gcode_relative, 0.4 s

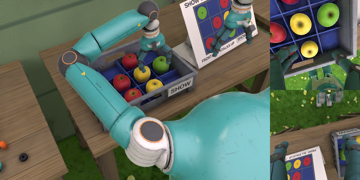R 352 -199 229, 0 0 -100, 0 100 0, 126, tips 0 -75 146, 12 74 147, -12 74 147. L 458 54 146, -1 -10 -99, -15 -98 10, 84, tips 0 51 145, 12 -50 147, -12 -50 147. Base. Camera -290 366 852, 66 -20 -72, -34 -94 -6

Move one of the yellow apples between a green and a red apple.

T2 G91 G1 X-21.9 Y15.7 Z-19.0 A0.0 B-0.2 C-15.7 S84.3
